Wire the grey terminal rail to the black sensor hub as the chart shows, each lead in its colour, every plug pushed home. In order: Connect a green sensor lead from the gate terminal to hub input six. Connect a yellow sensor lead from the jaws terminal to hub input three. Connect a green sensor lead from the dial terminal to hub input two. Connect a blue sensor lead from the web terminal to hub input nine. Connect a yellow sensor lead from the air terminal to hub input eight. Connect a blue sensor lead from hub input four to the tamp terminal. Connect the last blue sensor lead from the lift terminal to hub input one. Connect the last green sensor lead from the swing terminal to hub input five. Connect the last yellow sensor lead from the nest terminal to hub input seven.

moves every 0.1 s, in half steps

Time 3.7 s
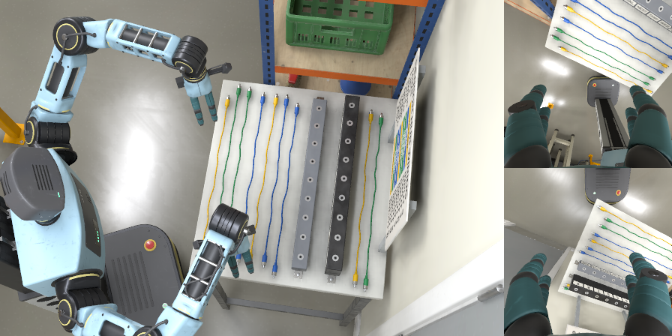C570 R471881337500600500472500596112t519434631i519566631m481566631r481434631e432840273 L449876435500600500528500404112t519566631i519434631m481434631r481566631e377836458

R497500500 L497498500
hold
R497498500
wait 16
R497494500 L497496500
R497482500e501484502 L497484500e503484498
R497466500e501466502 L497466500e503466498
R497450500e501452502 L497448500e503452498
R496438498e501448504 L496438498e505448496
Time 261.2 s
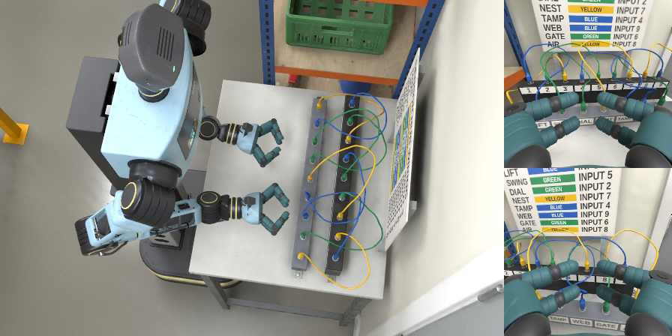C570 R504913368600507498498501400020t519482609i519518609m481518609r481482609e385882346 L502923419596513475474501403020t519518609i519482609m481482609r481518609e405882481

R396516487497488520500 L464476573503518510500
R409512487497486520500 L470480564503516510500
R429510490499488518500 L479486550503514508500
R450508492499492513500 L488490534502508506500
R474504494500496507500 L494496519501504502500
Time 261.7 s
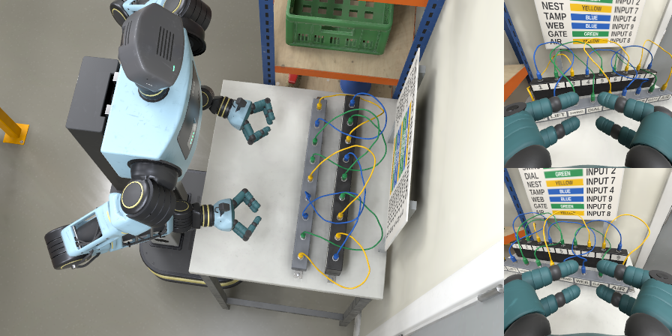C570 R486916366598520507507500400020t519482609i519518609m481518609r481482609e373867335 L496919431591521465464500407020t519518609i519482609m481482609r481518609e401870499

R490502497500498503500
R499502498 L501500502500500500500
hold
hold
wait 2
R504502499 L503502500
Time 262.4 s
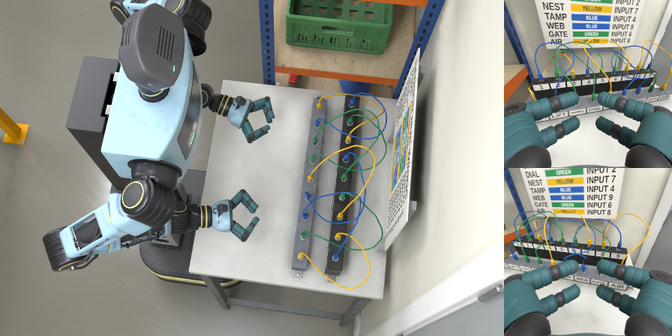C570 R485916366598521507507500400020t519482609i519518609m481518609r481482609e372866334 L496919431591521464464500407020t519518609i519482609m481482609r481518609e402869500

L504502499
hold
hold
hold
hold
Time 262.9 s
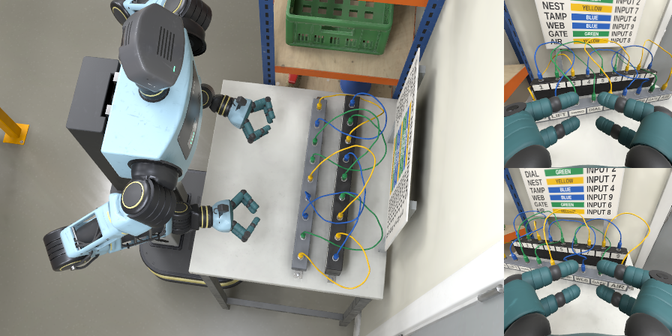C570 R486916366598521507507500400020t519482609i519518609m481518609r481482609e373866334 L496919431591521464464500407020t519518609i519482609m481482609r481518609e402869500

hold
hold
hold
hold
hold
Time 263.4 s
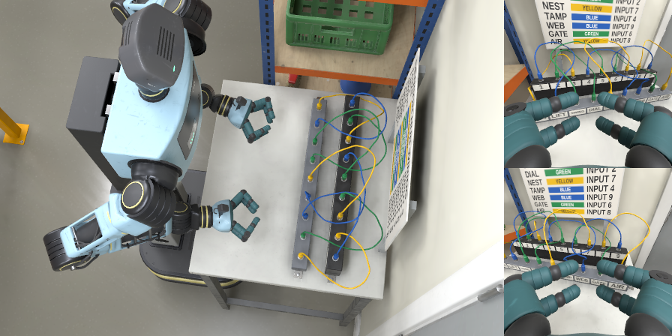C570 R486916366598521507507500400020t519482609i519518609m481518609r481482609e373866334 L496919431591521464464500407020t519518609i519482609m481482609r481518609e402869500

done
